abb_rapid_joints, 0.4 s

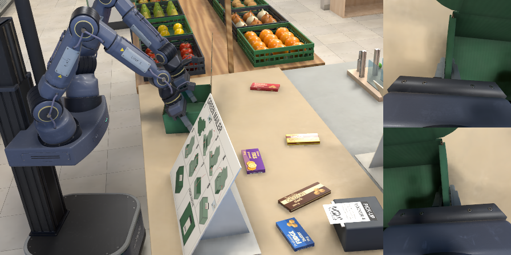R joints -27 41 -20 101 -25 20 28, 555 -118 23, 42 4 -91, 7 -100 -1, 13. L joints -32 41 -26 104 -28 20 39, 540 131 24, 42 2 -91, 6 -100 0, 9. Torso joints 405. Base. Camera 797 -1678 859, -13 87 -47, 99 11 -9
T_ROB_R: MoveAbsJ [-26.9,41.3,-20.2,101.0,-25.1,20.5,27.9], vmax, fine, tool0;
T_ROB_R: g_MoveTo 12.7;
T_ROB_L: MoveAbsJ [-32.0,40.7,-25.7,104.5,-27.8,19.8,38.9], vmax, fine, tool0;
T_ROB_L: g_MoveTo 9.2;
Set_torso [405.1];
Set_base [0.0,0.0,0.0];

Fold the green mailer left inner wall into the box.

T_ROB_R: MoveAbsJ [-27.7,42.6,-21.7,101.9,-25.9,17.8,29.1], vmax, fine, tool0;
T_ROB_R: g_MoveTo 25.1;
T_ROB_L: MoveAbsJ [-32.5,42.0,-27.0,105.2,-28.6,17.3,40.1], vmax, fine, tool0;
T_ROB_L: g_MoveTo 25.0;
Set_torso [402.1];
Set_base [0.2,0.0,0.0];
